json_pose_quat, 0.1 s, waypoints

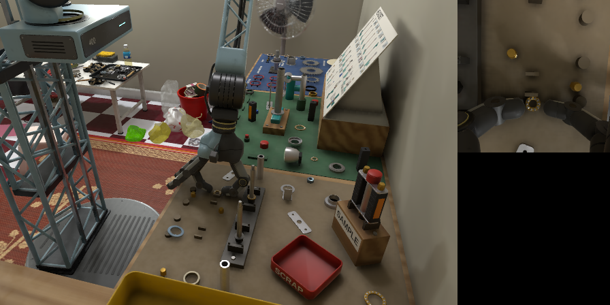R 518 -197 766, -8 -21 -97, -99 14 4, 24, tips 0 -24 157, 30 121 161, 0 23 160, -30 125 157. Base. Camera 634 -916 1359, -10 84 -54, 99 12 0
{"arm": {"position": [0.518, -0.197, 0.766], "rotation": [0.098, 0.652, -0.750, 0.056], "gripper": 0.024, "thumb": [0.000, -0.024, 0.157], "index": [0.030, 0.121, 0.161], "middle": [0.000, 0.023, 0.160], "ring": [-0.030, 0.125, 0.157]}, "base": [0.000, 0.000, 0.000]}

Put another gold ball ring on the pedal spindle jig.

{"arm": {"position": [0.518, -0.197, 0.765], "gripper": 0.016, "thumb": [0.000, -0.020, 0.158], "index": [0.030, 0.125, 0.157], "middle": [0.000, 0.018, 0.160], "ring": [-0.030, 0.124, 0.158]}}
